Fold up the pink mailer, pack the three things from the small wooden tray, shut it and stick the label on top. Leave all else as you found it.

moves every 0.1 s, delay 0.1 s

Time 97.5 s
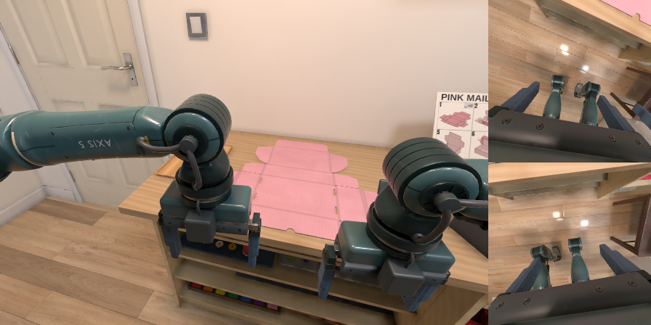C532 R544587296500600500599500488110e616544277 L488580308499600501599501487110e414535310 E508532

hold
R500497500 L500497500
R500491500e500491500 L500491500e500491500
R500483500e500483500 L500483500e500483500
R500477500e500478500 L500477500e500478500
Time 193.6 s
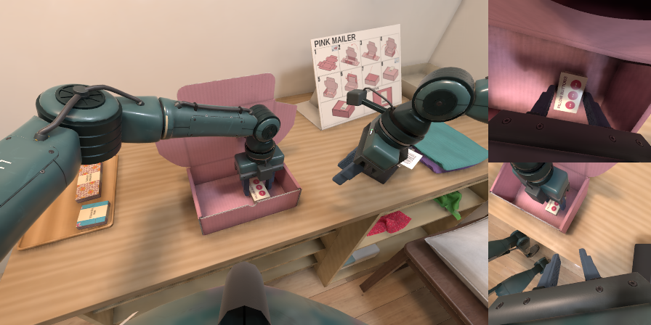C545 R550590332467593517548501588037e624528273 L508624349500600501594500534054e447543312 E500545

L480449492e472467500
L463464486e456471496
L450481482499501500500e446480492
L444494479499502500500e444488488
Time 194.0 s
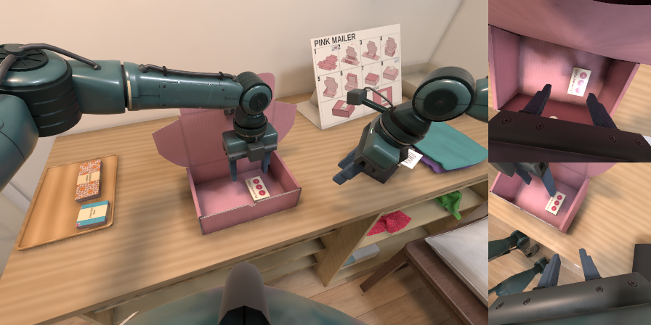C545 R550590332466593517548501588037e624528273 L498604344501600501594499534077e430530310 E500545

L441500477
L441501477499501501500
L440501478500501501500
L440501478500502500500e447497468
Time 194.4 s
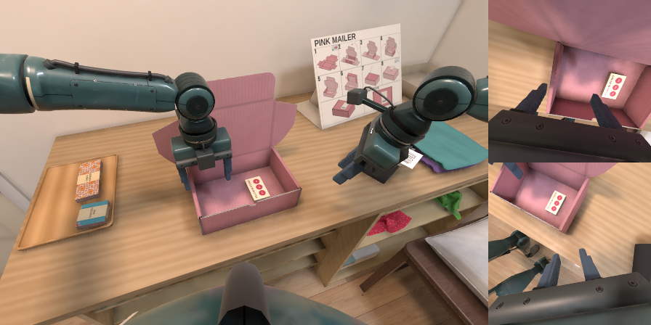C545 R550590332466593517548501588037e624528273 L476603336500600501595499532083e411528304 E500545

L441501477e451498464
L441501478499501501500
L440502480499501501500
L440502484
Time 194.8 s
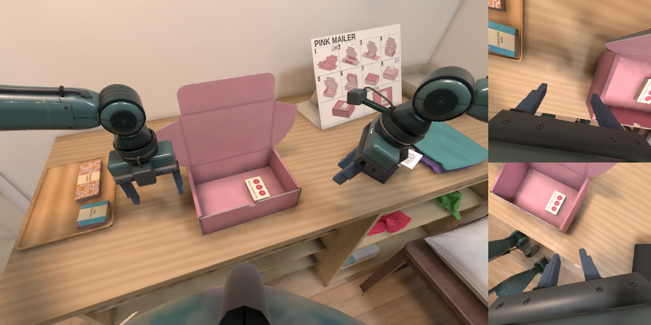C545 R550590332466593517548501588037e624528273 L447604325500600501595499530083e384529283 E500545

L440504494499501500500
L440506505499502501500e479507466
L440508514500502501500e486505474
L445508518e491504482
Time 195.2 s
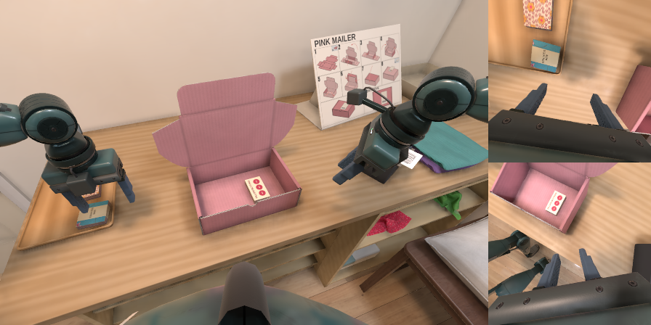C545 R550590332466593518548501588037e624528273 L420606324500600500596500528083e373533266 E500545

L467505512
L489502504
hold
hold
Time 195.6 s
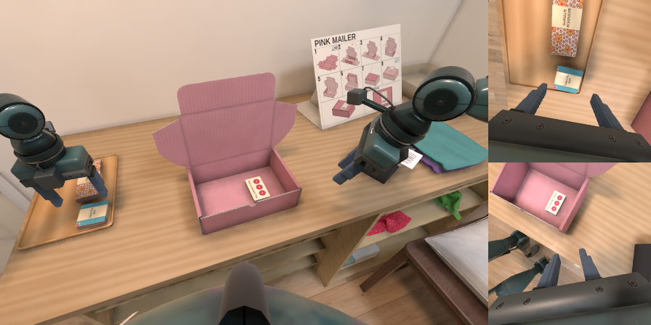C545 R550590332467593517548501588037e624528273 L408607327500600501596500527083e372533264 E500545

hold
hold
L499514501
L498528501499499500500
L499529500
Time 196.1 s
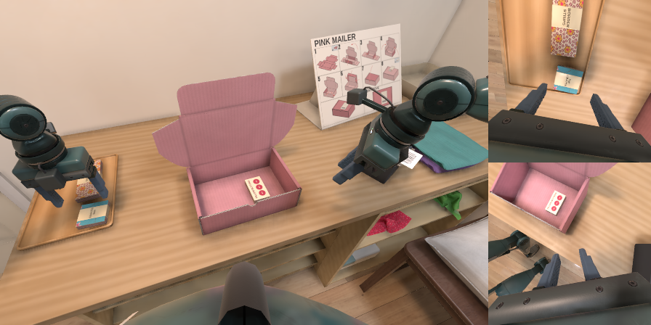C545 R550590332467593518548501588037e624528274 L408612328500600500596500527083e373535266 E500545

L500522500
L500518500
L500517500
L500511500
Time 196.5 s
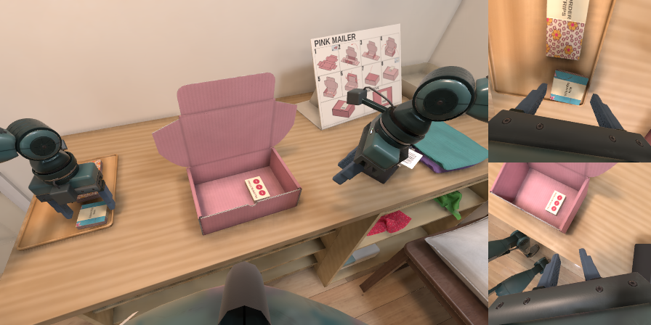C545 R550590332467593517548501588037e624528273 L408621328500600500596500528083e374538268 E500545

hold
hold
L500500500500500500497
L500500500
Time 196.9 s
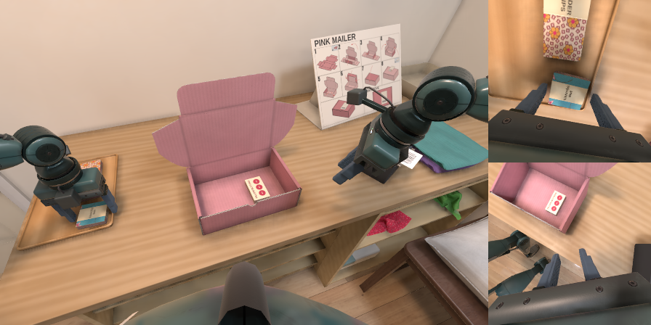C545 R550590332467593517548501588037e624528273 L408623328500600500596500528081e374538268 E500545

L500500500500499500497
L500500500500500500497
L500500500500500500497
L500500500500500500497
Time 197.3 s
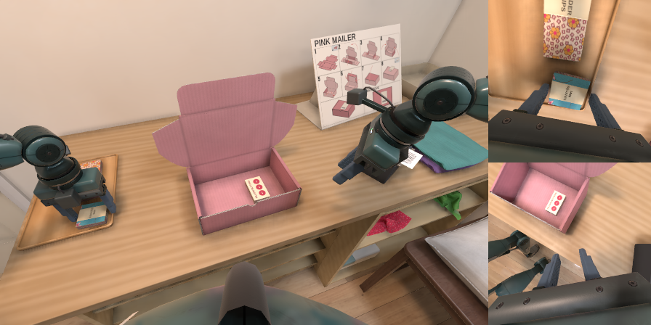C545 R550590332467593517548501588037e624528273 L408623328500600500596500528075e374538268 E500545

L500500500500500500497
L500500500500500500497
L500500500500500500497
L500500500500500500497
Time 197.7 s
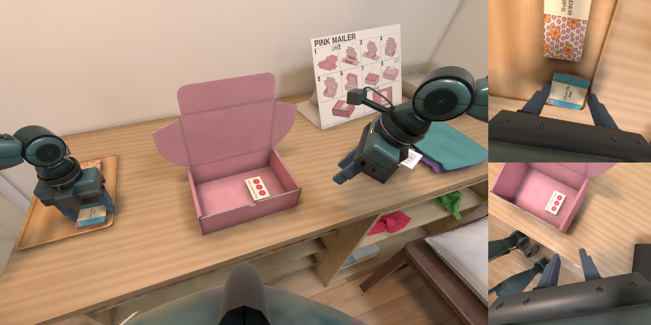C545 R550590332467593517548501588037e624528273 L408623328500600500596500528069e374538268 E500545

L500500500500500500497
L500500500500500500497
L500500500500500500497
L500500500500500500497
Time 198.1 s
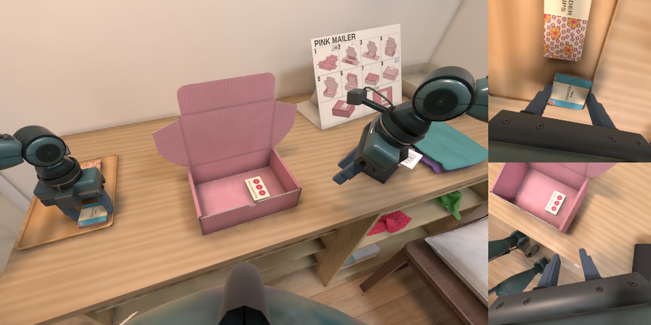C545 R550590332467593517548501588037e624528273 L408623328500600500596500528064e374538268 E500545

hold
L500500500500500500497
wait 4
L504473499
L510449496e495485488
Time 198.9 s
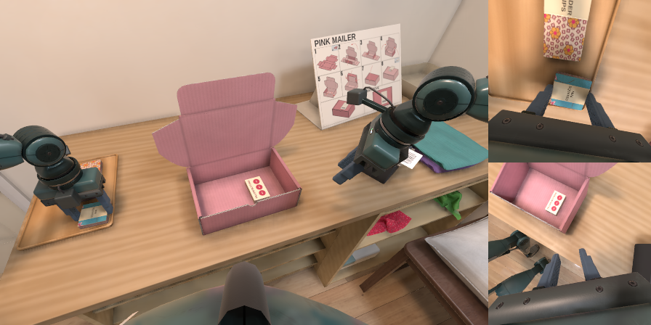C545 R550590332467593517548501588037e624528273 L409619327500600500596500528062e373537267 E500545

L528451490e499485496
L546467484500499500500e505487508
L557479485e512488521
L561485491500498500500e520486532
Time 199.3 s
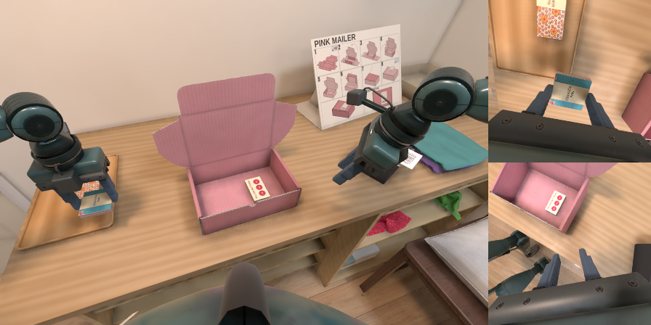C545 R550590332467593517548501588037e624528273 L426603322500600501596500529062e375531270 E500545

L562491502
L562496513499499500500
L561499520499499499500
L561500523500498499500e548496543
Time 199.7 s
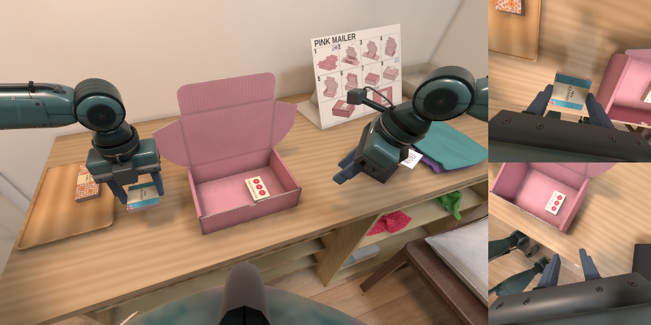C545 R550590332467593517548501588037e624528273 L453600327499600500595501531062e391527290 E500545

L561500523e551497538
L561500524e553501533
L560500524500499499500e556502528
L556500522
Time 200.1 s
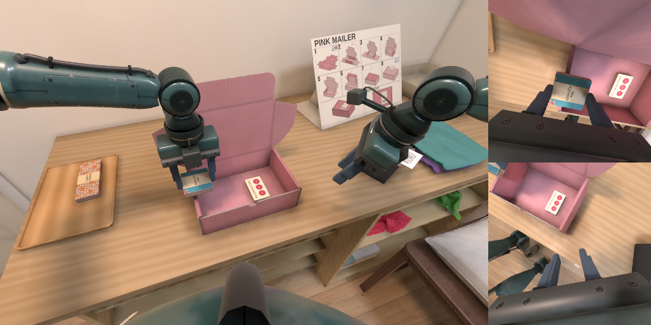C545 R550590332467593517548501588037e624528273 L476600336500600499594500533062e409526302 E500545

L534500514501499500500
L511500505
hold
hold
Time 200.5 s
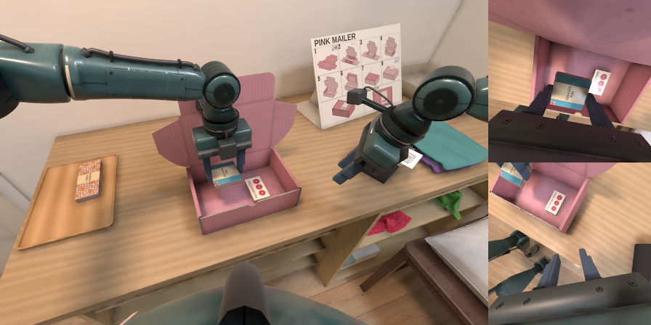C545 R550590332467593517548501588037e624528273 L489600341500600500594500534062e424527308 E500545

hold
hold
L499500501
L499500501
hold
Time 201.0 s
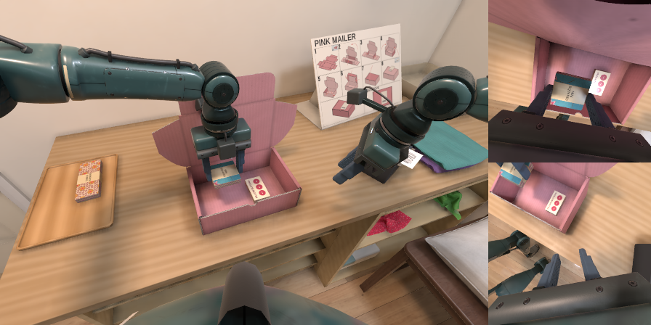C545 R550590332467593517548501588037e624528273 L488600341500600500594500534062e423527308 E500545

hold
L500521500
L499542499
L499548499
L500542500e507520503
